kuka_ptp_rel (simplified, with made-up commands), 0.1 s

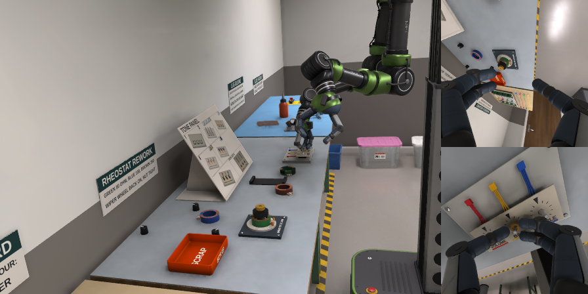R joints -30 3 77 30 -51 128, 440 35 32, -1 -1 -100, -37 -93 2, 13, tips 0 -16 129, 12 14 131, -12 14 131. L joints 42 -3 115 -37 -106 -56, 344 557 229, 31 39 -87, -94 24 -23, 56, tips 0 37 134, 12 -36 136, -12 -36 136. Torso joints 836. Base. Camera 227 1777 572, 32 -91 -28, -95 -30 -9

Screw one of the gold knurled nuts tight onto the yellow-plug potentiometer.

R: PTP_REL {A1 0.72, A2 2.55, A3 -3.03, A4 1.26, A5 -8.16, A6 -10.84}
R: GRIP(12.8)
L: GRIP(55.1)
